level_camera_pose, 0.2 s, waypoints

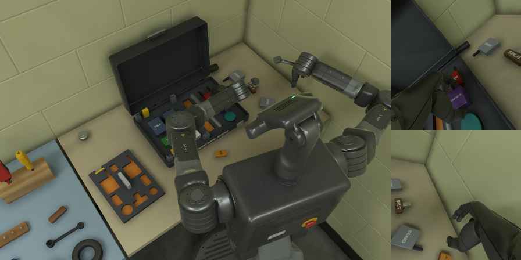R 418 1125 1033, 1 100 -1, 33 0 94, 44, tips 15 17 124, 24 76 125, 7 76 125, -10 40 66, -21 39 59. L 115 1215 977, 0 100 0, 57 0 -82, 50, tips 15 -13 125, 24 -77 126, 7 -77 125, -10 -43 56, -22 -42 51. Base. Camera 1268, 0 82 57, 100 0 0
R605781508501600499533500594044t500500500i500500500m500500500r500500500l500500500 L529804494500600500557500418050t500500500i500500500m500500500r500500500l500500500 B500500500

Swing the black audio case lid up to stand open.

R605781508501600499533500594043 L529800494500600500557500418056t500501500i500495500m500495500r500501503l500501503
